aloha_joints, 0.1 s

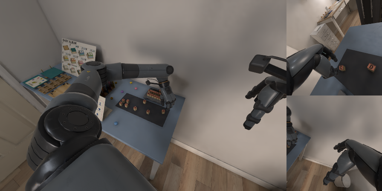R joints 94 67 -55 120 -99 94 -107, 441 -53 382, 0 0 -100, 100 0 0, 96, tips 17 -13 122, 29 106 123, 6 107 125, -18 107 121. L joints 53 65 -60 89 118 -74 -84, 535 233 70, 0 0 -100, 33 95 0, 11, tips 16 -27 123, 25 -66 125, 6 -43 75, -13 -40 66. Torso joints 664. Camera 112 52 621, 53 45 -72, 65 -76 0
[0.927, 1.130, -1.048, 1.547, 2.053, -1.293, -1.466, 0.11, 0.016, -0.027, 0.123, 0.025, -0.066, 0.125, 0.006, -0.043, 0.075, -0.013, -0.040, 0.066, 1.637, 1.173, -0.965, 2.097, -1.728, 1.645, -1.868, 1.00, 0.017, -0.013, 0.122, 0.029, 0.106, 0.123, 0.006, 0.107, 0.125, -0.018, 0.107, 0.121, 0.664]

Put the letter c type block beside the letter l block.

[0.884, 1.252, -1.065, 1.699, 2.034, -1.044, -1.180, 0.11, 0.016, -0.027, 0.123, 0.025, -0.066, 0.125, 0.006, -0.044, 0.075, -0.013, -0.040, 0.066, 1.636, 1.174, -0.964, 2.098, -1.728, 1.645, -1.868, 1.00, 0.017, -0.013, 0.122, 0.029, 0.106, 0.124, 0.006, 0.107, 0.125, -0.018, 0.107, 0.121, 0.664]
